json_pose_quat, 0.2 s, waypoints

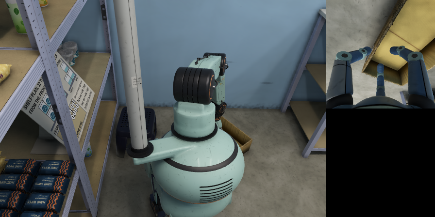R 333 -326 164, 0 -1 -100, 35 -94 1, 50, tips 0 -33 146, 29 16 147, -29 17 147. Base. Camera -667 313 1393, 71 -23 -66, -28 -96 2
{"arm": {"position": [0.333, -0.326, 0.164], "rotation": [0.004, 0.984, 0.179, 0.001], "gripper": 0.050, "thumb": [0.000, -0.033, 0.146], "index": [0.029, 0.016, 0.147], "middle": [-0.029, 0.017, 0.147]}, "base": [0.000, 0.000, 0.000]}

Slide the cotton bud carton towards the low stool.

{"arm": {"position": [0.334, -0.324, 0.144], "rotation": [0.004, 0.985, 0.175, 0.001], "index": [0.028, 0.017, 0.147]}}
